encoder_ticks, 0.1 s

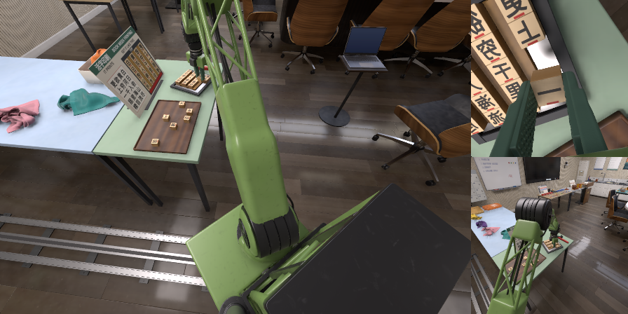R joints 16 45 90 0 45 -126, 907 -236 63, 0 0 -100, -94 -35 0, 27. Torso joints 539. Base. Camera -1 153 669, 47 -33 -82, -57 -82 0
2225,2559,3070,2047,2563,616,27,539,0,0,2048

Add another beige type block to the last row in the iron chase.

2233,2574,3048,2047,2571,513,21,539,0,0,2048
